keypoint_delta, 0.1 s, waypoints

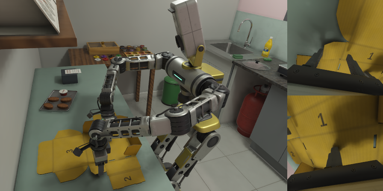R -121 727 811, 11 94 -33, -34 35 87, 0. L -139 707 625, -4 99 11, -36 -12 92, 72. Base. Camera 742, 4 49 87, 100 -7 0

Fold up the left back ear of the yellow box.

R500516500501502503501502503 L498487503496492512492504522 B500500500
